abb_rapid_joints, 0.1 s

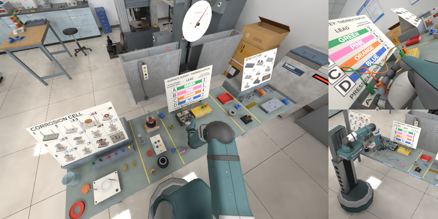R joints -63 69 104 -70 79, 318 588 84, -19 94 -29, 98 20 2, 2, tips 18 33 107, 19 56 108, 6 45 63. Torso joints 707. Base. Head 65 55. Camera -30 238 848, 24 52 -82, 91 -42 0
MoveAbsJ [-63.1,69.2,103.7,-69.9,78.8], vmax, fine, tool0;
g_MoveTo 2.1;
Set_thumb [18.5,33.4,107.2];
Set_index [18.6,56.2,108.5];
Set_middle [6.4,44.9,63.1];
Set_torso [707.5];
Set_base [0.0,0.0,0.0];
Set_head [65.0,55.0];

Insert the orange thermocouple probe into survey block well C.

MoveAbsJ [-63.0,71.1,102.3,-70.2,78.8], vmax, fine, tool0;
g_MoveTo 0.0;
Set_thumb [20.9,53.9,94.0];
Set_index [22.6,38.3,96.5];
Set_middle [6.5,44.8,63.2];
Set_base [0.2,0.0,0.0];
